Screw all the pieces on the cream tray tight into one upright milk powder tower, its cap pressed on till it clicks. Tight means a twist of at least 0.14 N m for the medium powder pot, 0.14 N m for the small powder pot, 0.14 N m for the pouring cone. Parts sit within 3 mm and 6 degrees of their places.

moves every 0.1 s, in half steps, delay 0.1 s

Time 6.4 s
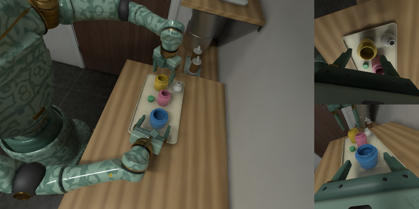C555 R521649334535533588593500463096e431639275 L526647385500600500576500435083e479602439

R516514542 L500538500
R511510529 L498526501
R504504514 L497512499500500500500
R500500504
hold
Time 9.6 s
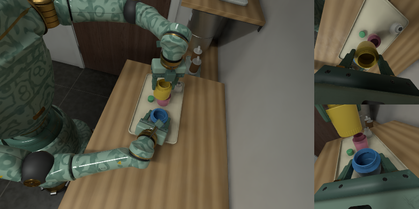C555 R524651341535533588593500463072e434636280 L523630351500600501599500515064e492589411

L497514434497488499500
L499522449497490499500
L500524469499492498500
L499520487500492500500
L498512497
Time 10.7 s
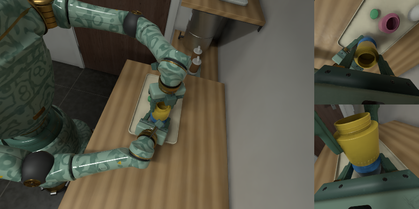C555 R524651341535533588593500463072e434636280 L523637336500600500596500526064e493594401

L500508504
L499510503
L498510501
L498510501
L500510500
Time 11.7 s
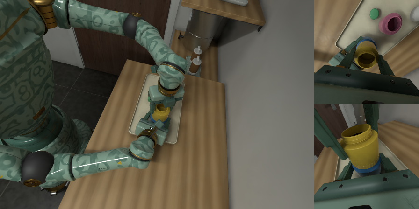C555 R524651341535532588593500463072e434636280 L523641337500600500596500526064e493596402

hold
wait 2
L499500498499550498500
L499500498499600498500
L499500498499614498500
L499500498501614497500
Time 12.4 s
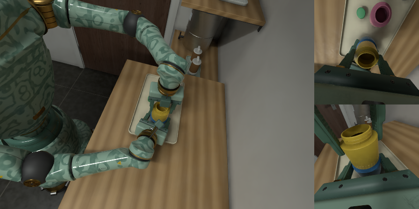C555 R524651341535532588593500463072e434636280 L523641337500600500595500468064e493593403

L499500498501616497500
L499500498501616497500
L497500499501614497500
L497500499501614497500
L497500499502616499500
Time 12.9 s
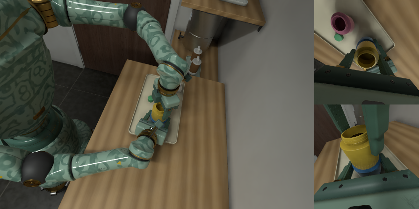C555 R524651341535532588593499463072e434636280 L523641337501600500514500401064e493586403

L497500499500616500500
L496500500500616500500
L496500500501616497500
L496500500501616497500
L497500502502616499500
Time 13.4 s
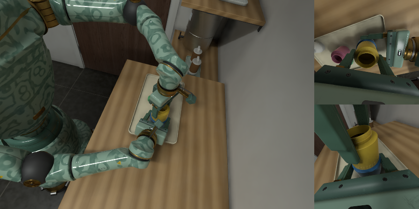C555 R524651341535532588593499463072e434636280 L523641336501600500417500444064e493581403

L497500502502616499500
L497500502502616499500
L498500504502616499500
L499500503502614499500e498492501
L499500503502614499500
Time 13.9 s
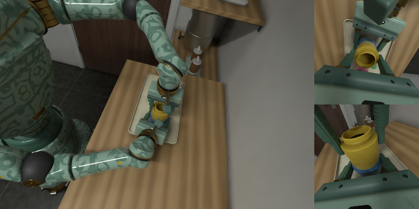C555 R524651342535533588593499463072e434636280 L522641337500600500413500549064e492578403

L499500503501616497500
L499500503501616497500
L501500502501608497519
L501500502501566497500
L500500500500522500500
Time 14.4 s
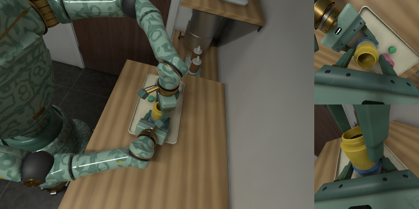C555 R524651341535532588593500463072e434636280 L523642337500600500489500599083e492575402

hold
L500500500500492500500
L500498500500450500500
L498498501500406500500
L498498501500388500500
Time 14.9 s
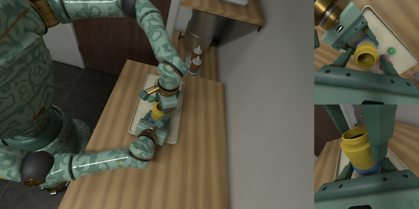C555 R524651341535532588593500463072e434636280 L523642337500600500455500590083e492576402

L500500500498384501500
L500500500498384501500
L500498500499384498500
L498500501500384500500e502520503
L498500501498384501500
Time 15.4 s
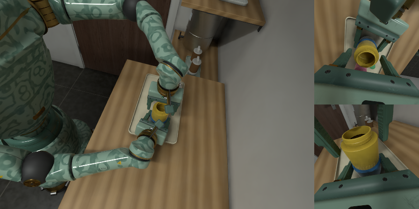C555 R524651341535532588593500463072e434636280 L523642337500600500400500500083e492580403

L500500500498384501500
L499498498500384500500
L499498498500384500500
L500498500498386501500
L498500501498386501500
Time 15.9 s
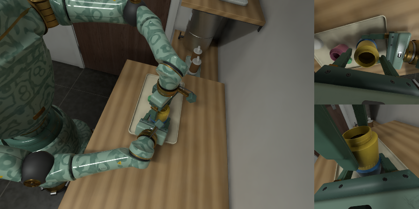C555 R524651341535533588593500463072e434636280 L523641337500600499456500410083e493584403

L498500501500384500500
L500498500500384500500
L500500500498384501500
L500500500498384501500e501526497
L498500501501386502500
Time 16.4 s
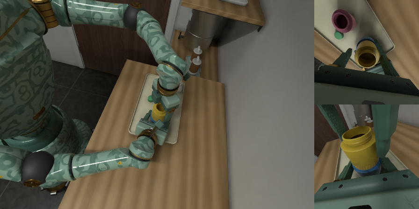C555 R524651341535533588593500463072e434636280 L523641337500600499561499421083e493590403

L497500499501386502500
L499498498498384501500
L500500500498384501500
L498500501500392500500
L497498499500434500500
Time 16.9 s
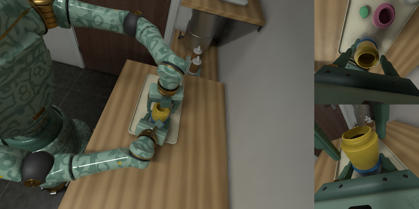C555 R524651341535533588593500463072e434636280 L523641337501600500599499517083e493595402

hold
L500500500500498500500
L500500500
L500498500500500500460
L498498501500500500460
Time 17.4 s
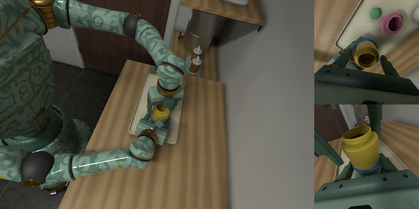C555 R524651341535533588593500463072e434636280 L523641337501600500596500527069e493596402

L498498501500500500460
L497500499500502500490
L497500499500510500490
L497500499500550500490
L499500498500592500500
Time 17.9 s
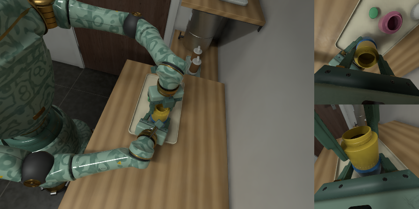C555 R524651341535533588593500463072e434636280 L523641337501600500599499510064e493595402

L499500498502612499500
L499500498502616499500
L499500498502616499500
L497500499501616497500
L497500499501616497500
